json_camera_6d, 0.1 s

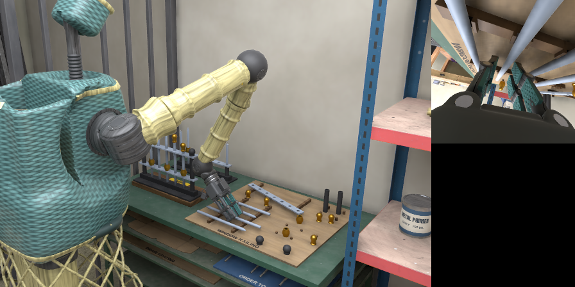R 71 279 1835, 54 82 -20, 64 -25 72, 30. Base. Camera 915, 0 -94 -33
{"arm": {"position": [0.071, 0.279, 1.835], "rotation": [-0.542, 0.518, 0.662, 0.643, -0.252, 0.724], "gripper": 0.030}, "base": [0.000, 0.000, 0.000]}

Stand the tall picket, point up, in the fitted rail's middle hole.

{"arm": {"position": [0.071, 0.279, 1.835], "rotation": [-0.547, 0.513, 0.661, 0.642, -0.249, 0.725], "gripper": 0.000}, "base": [0.000, 0.000, 0.000]}
